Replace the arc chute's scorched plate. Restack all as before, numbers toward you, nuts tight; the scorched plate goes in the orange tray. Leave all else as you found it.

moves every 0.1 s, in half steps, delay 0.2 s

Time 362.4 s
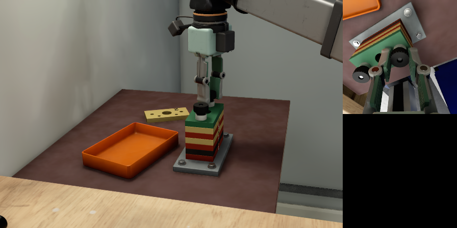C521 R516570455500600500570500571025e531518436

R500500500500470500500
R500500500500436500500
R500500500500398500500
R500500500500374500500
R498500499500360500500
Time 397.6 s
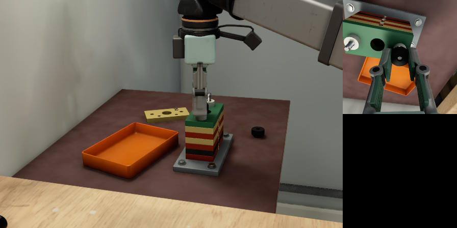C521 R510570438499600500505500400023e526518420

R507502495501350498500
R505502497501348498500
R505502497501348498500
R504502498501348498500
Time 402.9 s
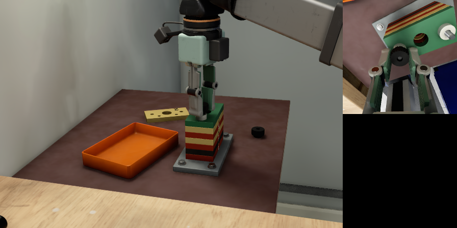C521 R511570438500600500564500577025e527518419

hold
hold
hold
hold
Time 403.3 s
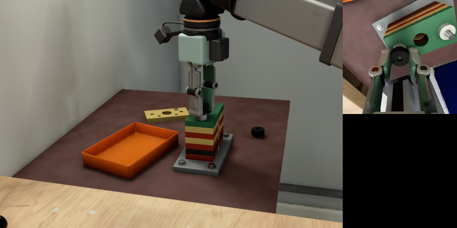C521 R511570438500600500564500577025e527518419

R498500499500468500500
R498500499500436500500
R498500499500398500500
R497500497500374500500
R497500497500358500500
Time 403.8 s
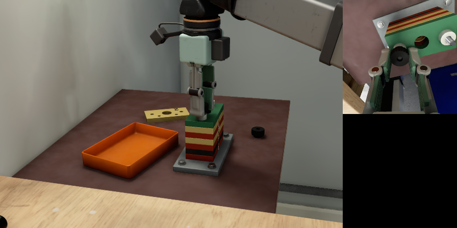C521 R511570438500600500548500588025e527518419

R497500497500352500500
R497500495500350500500
R497500495500348500500
R498500493500348500500
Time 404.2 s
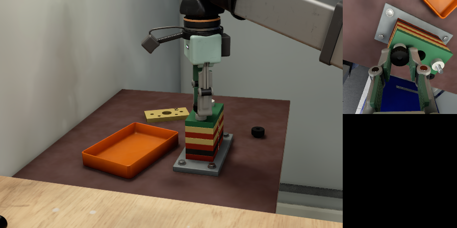C521 R511569438500600500474500597025e527518420

R498500493497348500500
R499500492497348500500
R499500492497348500500
R501500490498348499500
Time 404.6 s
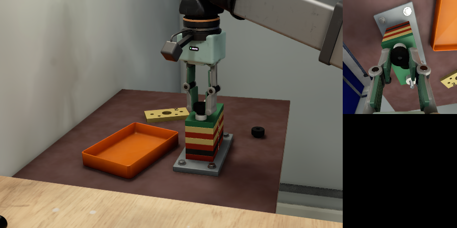C521 R511569439500600501411500545025e527518420

R501500490498348499500
R502500488498348499500
R503500490498348499500
R503500490498348499500
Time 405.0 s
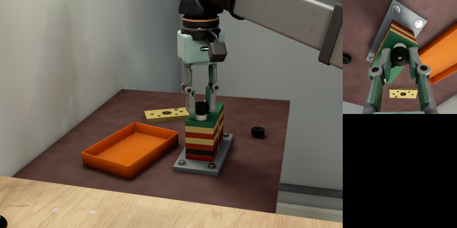C521 R510569439499600501407500464025e527518420

R505500491498348499500
R505500491500350497500
R506500492500350497500
R506500492500350497500
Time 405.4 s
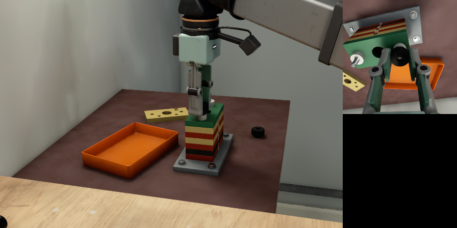C521 R510569438499600501465500406025e527518420

R505500494500348497500
R507500495500348497500
R505500497500348497500
R505500497500350497500
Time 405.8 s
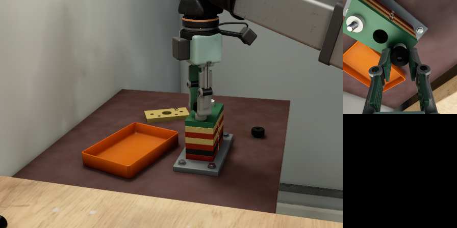C521 R510569438499600500545501411025e527518419

R504500498501350498500
R504500498501350498500
R503500500501352498500
R503500500500364500500
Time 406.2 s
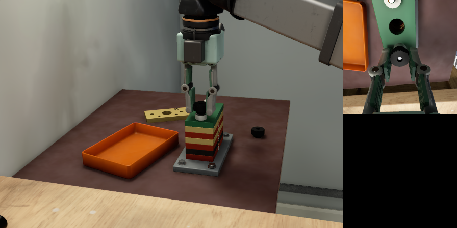C521 R510569438499600500596501474025e527518419

R501500498500386500510
R500500500500424500508
R500500500500458500500
R500500500
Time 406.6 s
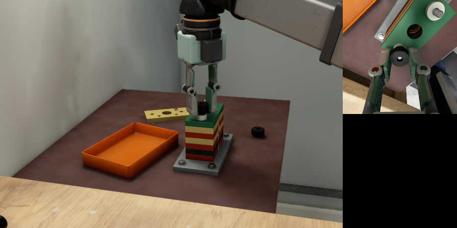C521 R511569438500600500592500539025e527518419

R500500500500500500500
R500500500500530500500
R500500500500564500500
R500500500500600500500
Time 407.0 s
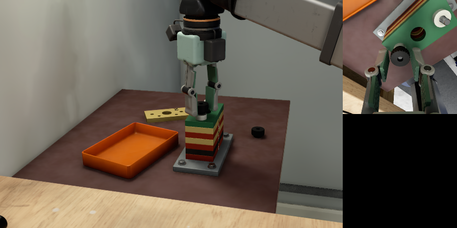C521 R511569437500600500584500554033e527518419

R500500500500624500500
R500500500500640500500
R500500500500646500500
R500500500500648500500
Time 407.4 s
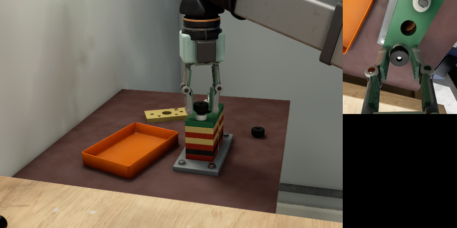C521 R511569437500600500600500502033e527518419

R500500500500648500500
R500500500500650500500
R500500500500650500500
R500500500500650500500
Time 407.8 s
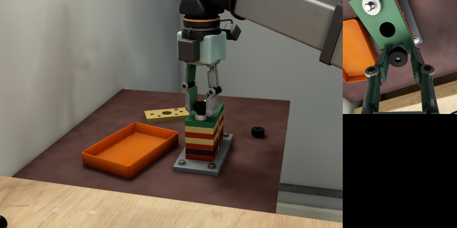C521 R511569437500600500569500428033e527518419

R500500500500650500500
R500500500499650502500
R500500500499648502500
R500500500500648500500
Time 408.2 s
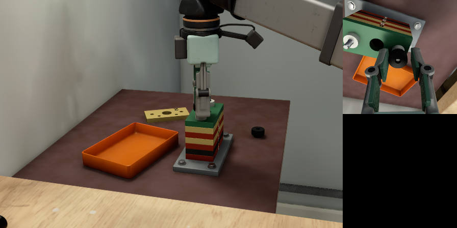C521 R511569437500600501493501400033e527518419

R500500500500648500500
R500500500500650500500
R500500500500650500500
R500500500500650500500
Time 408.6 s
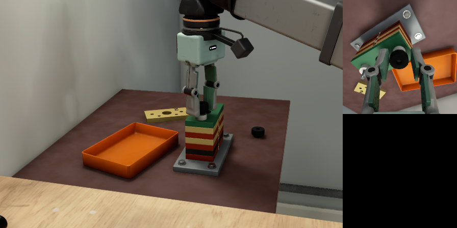C521 R511569437500600500421500438033e527518419

R500500500500650500500
R500500500500650500500
R500500500500650500500
R500500500500650500500
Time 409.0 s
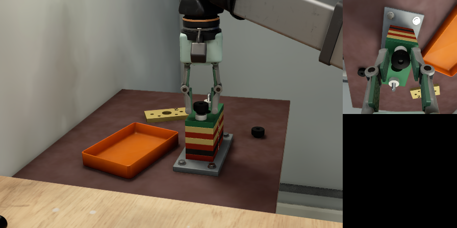C521 R511569437500600500401500517033e527518419

R500500500500648500500
R500500500500648500500
R500500500502648501500
R500500500502650501500
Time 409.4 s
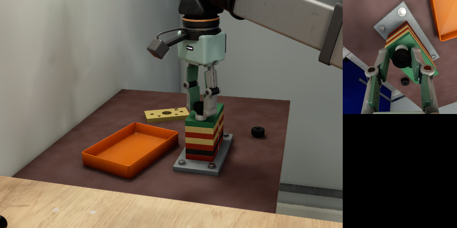C521 R511569437500600500447500585033e527518419

R500500500500648500500
R500500500500634500500
R500500500500614500500
R500500500500576500500
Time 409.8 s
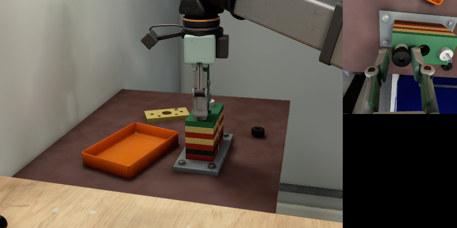C521 R511569437500600500526500596033e527518419

hold
hold
R500500500500504500486
hold
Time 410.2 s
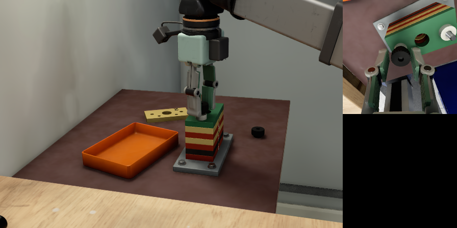C521 R511569437500600500563500578033e527518419

hold
hold
hold
R498500499500500500494
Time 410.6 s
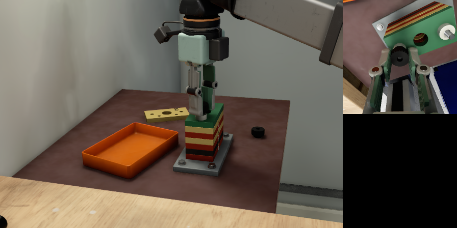C521 R511569438500600500564500577024e527518419

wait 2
R498500499500468500500
R498500499500436500500
R498500499500398500500
R497500497500374500500
R497500497500358500500
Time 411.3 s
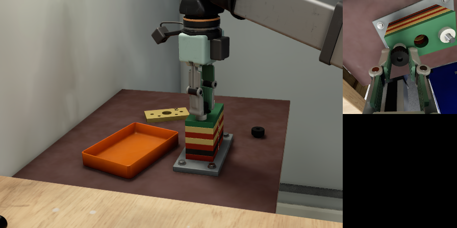C521 R511569438500600500558500581024e527518419

R498500496500352500500
R498500496500348500500
R497500495499348502500
R498500493497348500500
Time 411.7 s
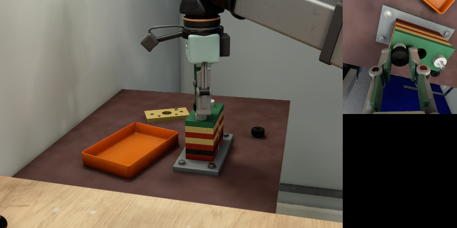C521 R511569438500600501484500599024e527518420

R498500493498348499500
R499500492498348499500
R499500492498348499500
R501500490498348499500
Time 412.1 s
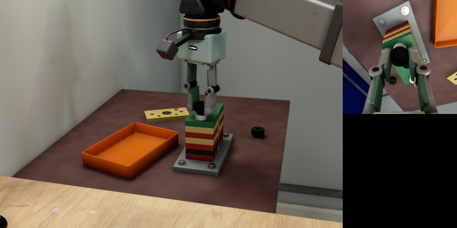C521 R511569439500600501416499554024e527518420

R501500490498348499500
R502500491498348499500
R503500490497348497500
R503500490498350496500
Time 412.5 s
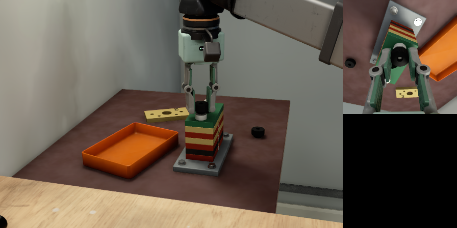C521 R510569439499600501401499484024e527518420

R505500491500350497500
R505500491500348497500
R506500492500348497500
R505500494500348497500
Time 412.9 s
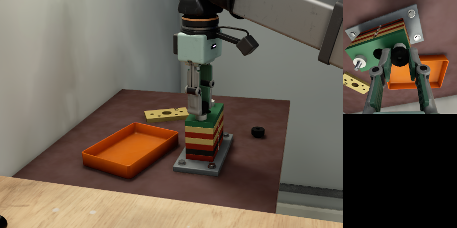C521 R510569438499600500455500411024e527518420

R505500494500350497500
R507500495500350497500
R505500497500348500500
R505500497500348500500
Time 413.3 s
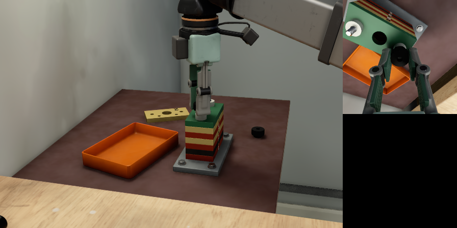C521 R510569438500600500536500407024e526518419

R504500498500348500500
R504500498500350500500
R504500498500352500500
R503500500501366498500
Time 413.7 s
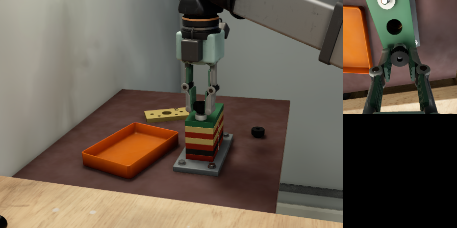C521 R510569438499600500593501464024e527518419

R501500498501386498510
R501500498500424500509
R500500500500458500500
R500500500
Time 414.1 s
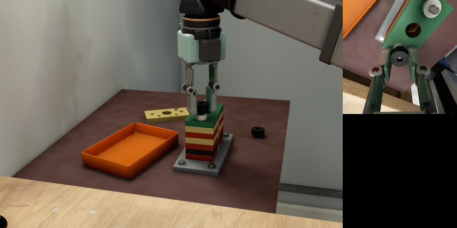C521 R511569438500600500592500539024e527518419

R500500500500500500500
R500500500500530500500
R500500500500564500500
R500500500500600500500
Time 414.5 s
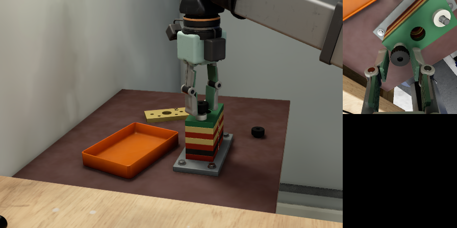C521 R511569437500600500584500555033e527518419

R500500500500624500500
R500500500500640500500
R500500500500646500500
R500500500500648500500
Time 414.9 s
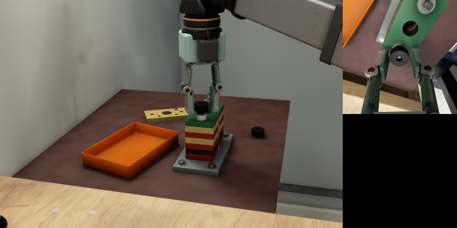C521 R511569437500600500599500512033e527518419

R500500500500648500500
R500500500500650500500
R500500500500650500500
R500500500500650500500
